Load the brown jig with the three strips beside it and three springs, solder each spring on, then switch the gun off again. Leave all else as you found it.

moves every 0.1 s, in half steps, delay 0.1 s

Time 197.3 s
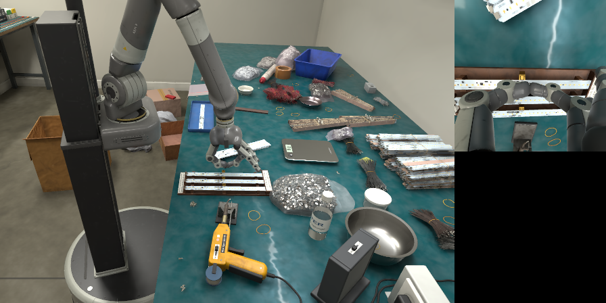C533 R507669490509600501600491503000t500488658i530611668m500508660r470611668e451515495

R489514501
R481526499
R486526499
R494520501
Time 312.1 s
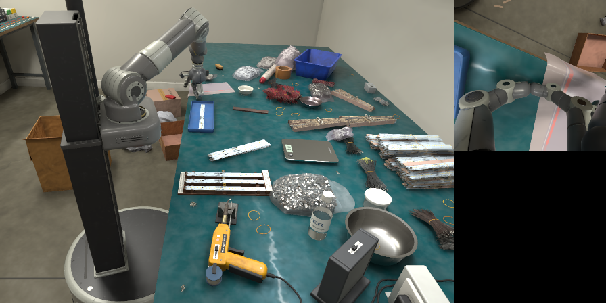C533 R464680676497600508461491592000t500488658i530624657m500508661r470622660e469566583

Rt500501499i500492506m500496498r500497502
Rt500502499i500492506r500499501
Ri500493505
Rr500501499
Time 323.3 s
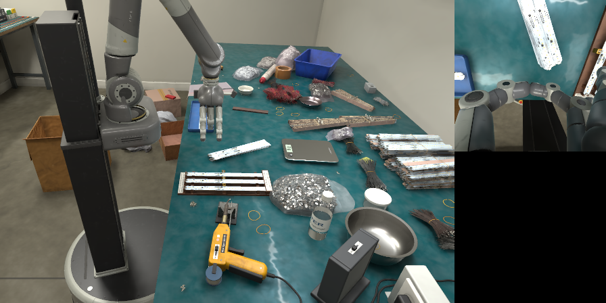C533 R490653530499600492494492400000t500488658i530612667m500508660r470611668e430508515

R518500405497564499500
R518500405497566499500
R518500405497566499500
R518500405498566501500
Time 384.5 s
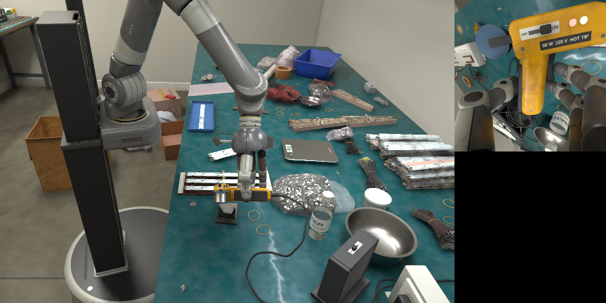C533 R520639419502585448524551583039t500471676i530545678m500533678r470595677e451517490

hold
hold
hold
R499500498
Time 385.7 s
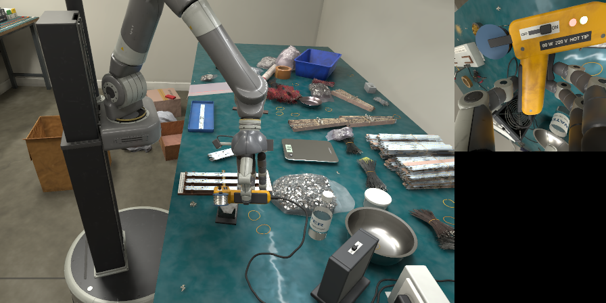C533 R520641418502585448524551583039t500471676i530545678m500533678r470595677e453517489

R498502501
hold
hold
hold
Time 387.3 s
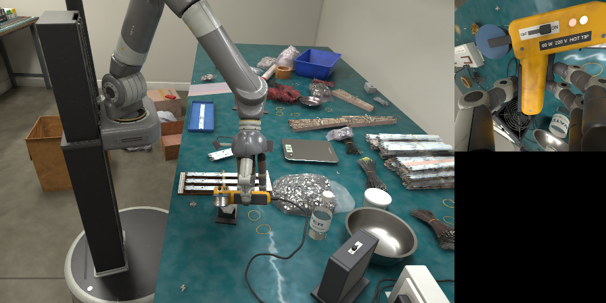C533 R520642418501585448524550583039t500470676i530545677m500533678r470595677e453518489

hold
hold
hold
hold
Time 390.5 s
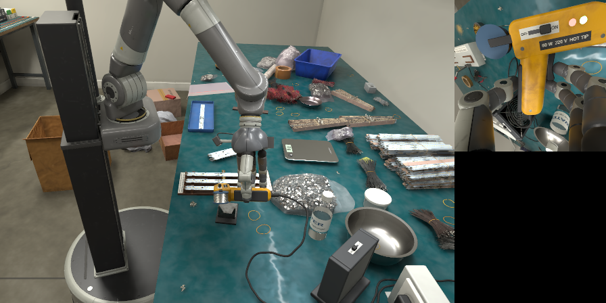C533 R520638416501587451524548585039t500470676i530545678m500533678r470595677e450517487

R497532421537506500500
R496550411541506500500e511552384
R495558413542508497500
R494566423542508497500
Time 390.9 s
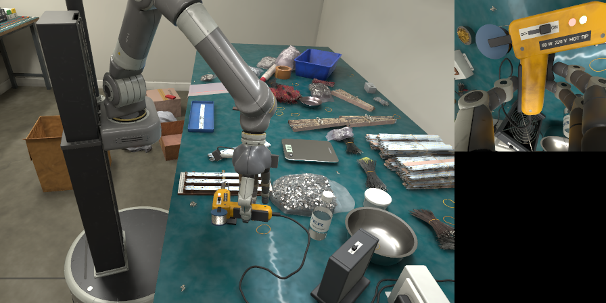C533 R519644402499596472528527592039t500470676i530545678m500533678r470595677e453524471

R497576433542506497500
R497580445536506498500
R495576457527506499500
R497564479515504498500
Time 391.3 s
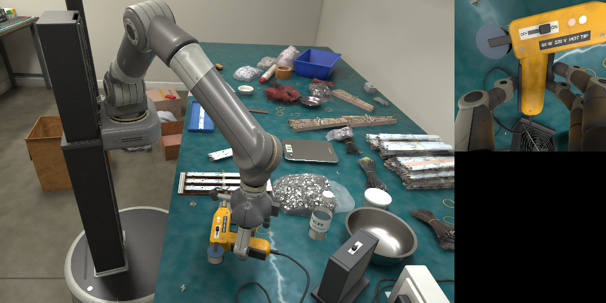C533 R518662387500600504534496594039t500470676i530545678m500533678r470595677e456548443

R499552494
R500538500
R499526503
R500512500
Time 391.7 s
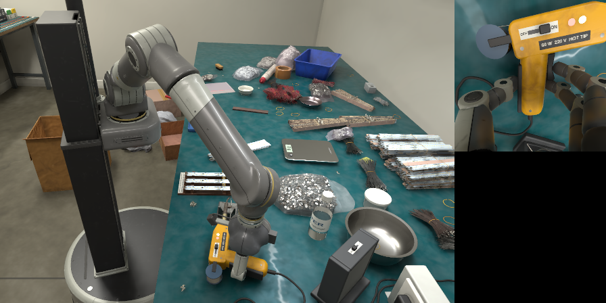C533 R518673385501600508535492593039t500470676i530545678m500533678r470595677e457554439

hold
hold
hold
hold
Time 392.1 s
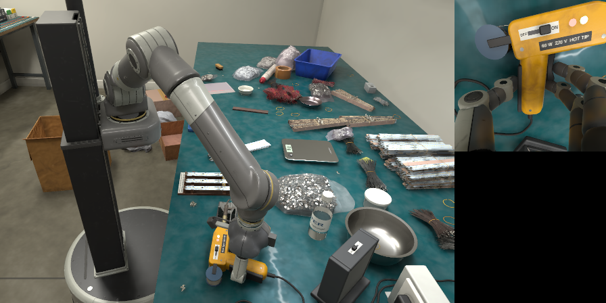C533 R518674385501600508535492593039t500470676i530545677m500533678r470595677e457554439

Rt500520493
hold
hold
hold
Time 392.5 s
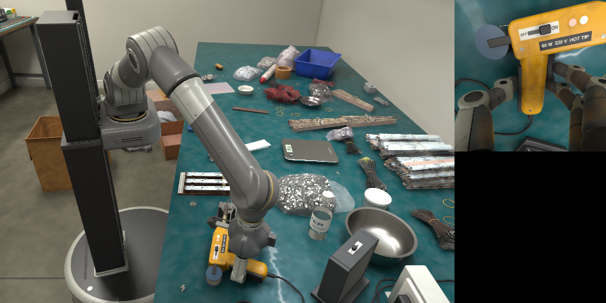C533 R518674385501600508535492593039t500470676i530545677m500533678r470595677e457554439

hold
hold
hold
hold
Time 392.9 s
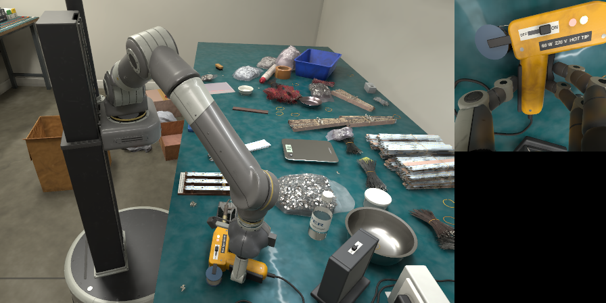C533 R518674385501600508535492593039t500470676i530545677m500533678r470595677e457554439

hold
hold
hold
hold
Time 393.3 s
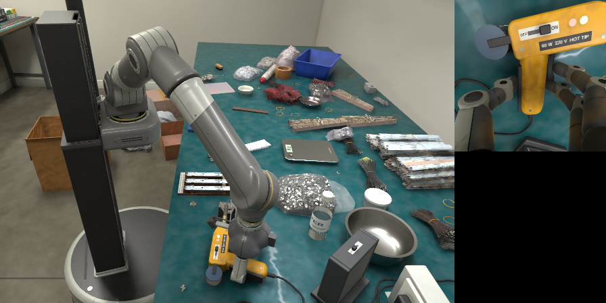C533 R518674385501600508535492593039t500470676i530545677m500533678r470595677e457554439

hold
Rt500514496i500495499m500483496r500499500
Rt500511497i500499500m500486497
Rt500508498i500501500m500488498
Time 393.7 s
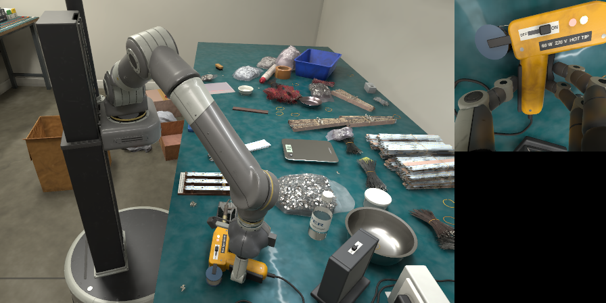C533 R518674385501600508535492593040t500470676i530546677m500533678r470594677e457554439

Rt500507498i500501500m500490498
Rt500506498m500491498r500501500
Rt500505498i500498500m500492498
Ri500498500r500502499
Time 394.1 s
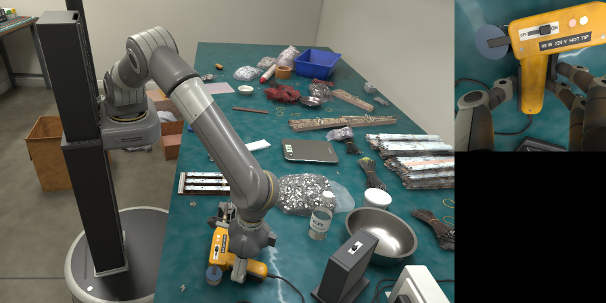C533 R518674385501600508535492593041t500469676i530551677m500533678r470594677e457554439

Rt500505498m500493498r500504498
Rt500504499r500506497
Ri500498500m500494499r500507496
Rr500507496
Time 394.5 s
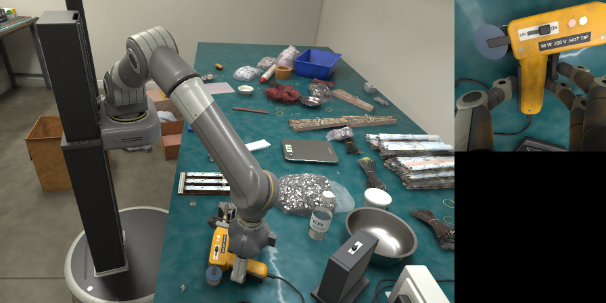C533 R518674385501600508535492593041t500468676i530552677m500532678r470599674e457554439

Rr500506497
Rm500495499r500505497
Rr500504498
Rr500503498
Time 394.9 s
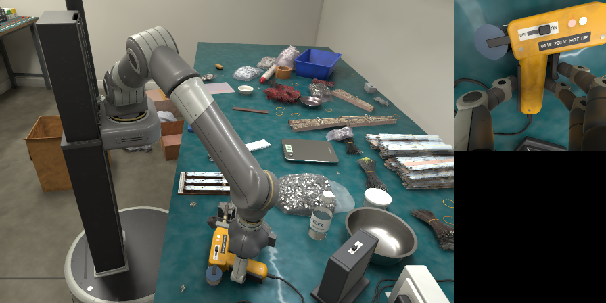C533 R518674385501600508535492593042t500468676i530552677m500533678r470606670e457554439

hold
Rr500502499
hold
Rt500508498i500495500m500491498r500502499
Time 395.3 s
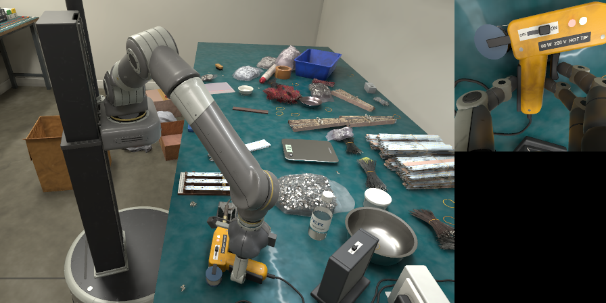C533 R518674385501600508535492593042t500468676i530552677m500533678r470609669e457554439

Rt500515495i500489499m500486496r500499500
Rt500523492i500482499m500480494r500495503
Rt500524492m500479494r500492504
Rm500478494r500492505
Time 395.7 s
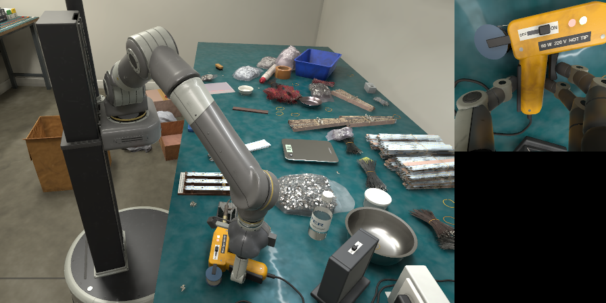C533 R518674385501600508535492593039t500469676i530547677m500532678r470607670e457554439

Ri500490499m500477493r500492504
Ri500491499r500493504
hold
hold
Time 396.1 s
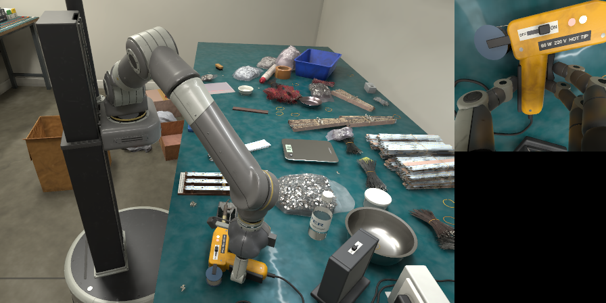C533 R518674385501600509535492593039t500470676i530545678m500532678r470598675e457554439

R499472503500498500500
R498444505498496501500
R501428518491496500500r500499500
R503428535485496502500
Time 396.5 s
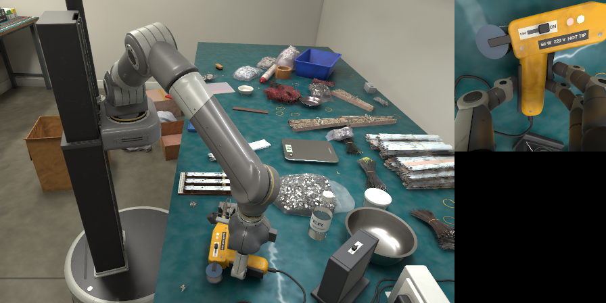C533 R518666386501600507533493594039t500470676i530545678m500532678r470596676e456547443

R504426553476496502500
R504426569470494503500
R504430578468494504500
R505436579468494504500
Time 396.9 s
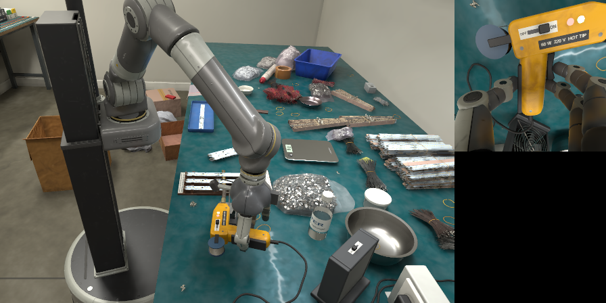C533 R519651398500599487530512595039t500470676i530545678m500533678r470595676e453529463

R506444584468494504500
R504450589466494505500
R504456594465494503500
R504464589470494503500
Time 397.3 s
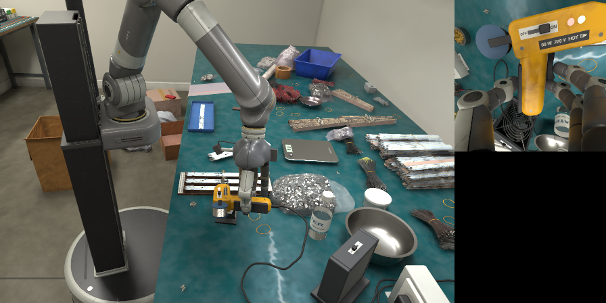C533 R520639416500593462525537590039t500470676i530545678m500533678r470595676e450517486

R502484565477496504500
R504502539486498503500
R503508517
hold
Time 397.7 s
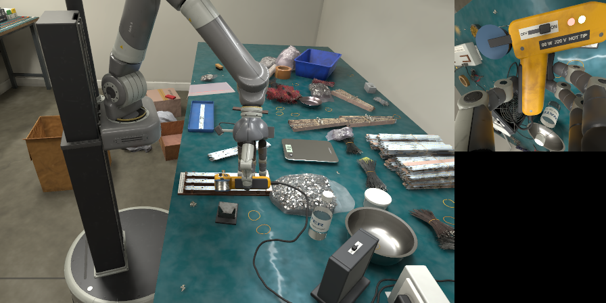C533 R521637428500586449522550584039t500471676i530545678m500533678r470595676e450515494

hold
hold
hold
hold
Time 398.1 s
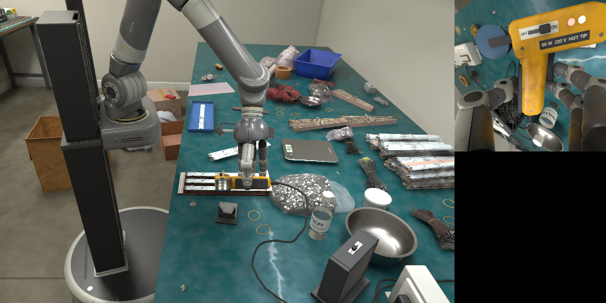C533 R520637429500586449522550584039t500471676i530545678m500533678r470595676e450515494

hold
hold
hold
hold
